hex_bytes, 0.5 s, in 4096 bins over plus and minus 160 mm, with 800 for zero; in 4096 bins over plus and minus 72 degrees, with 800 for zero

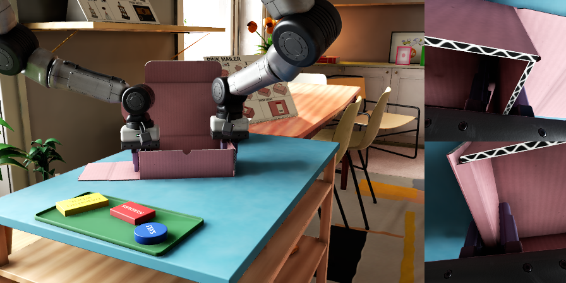R 45 306 1064, 0 100 0, -99 0 -11, 13. L -182 325 1033, 1 100 0, -100 1 -10, 17. Base. Camera 341, 0 25 97, 100 0 0

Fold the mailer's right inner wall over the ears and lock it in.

800800800800800800A8B800800800800800800FF1800800800
